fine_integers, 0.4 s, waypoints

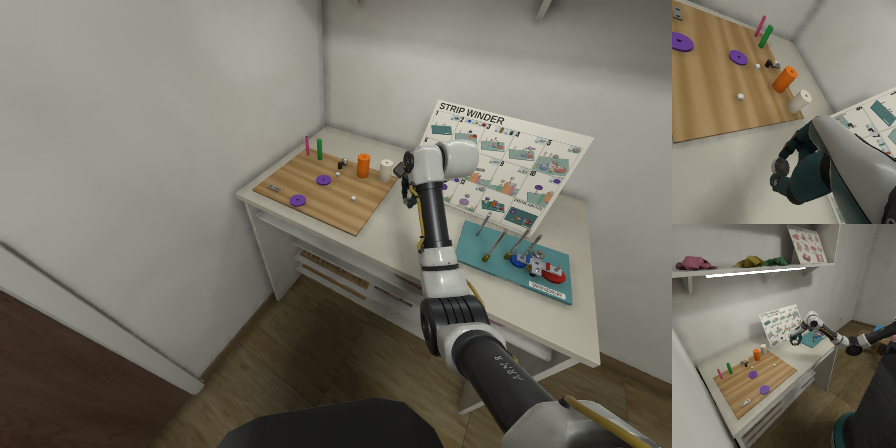R 620 -294 117, 0 0 -100, 100 4 0, 10, tips 15 30 124, 15 65 126, 6 45 63, -10 42 56, -22 41 51. Base. Head -8 43. Camera 102 -15 598, 68 -10 -72, -14 -99 1
62031,-29407,11678,21746,22617,28,1036,1462,2974,12443,1548,6496,12558,632,4524,6253,-978,4211,5600,-2200,4139,5074,0,0,0,-1405,7519

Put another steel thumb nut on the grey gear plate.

56271,-44153,17442,21317,23069,0,0,1564,4145,12145,1624,5418,12275,632,4540,6250,-986,4231,5582,-2151,4109,5087,-4,-3,2,-1408,7517
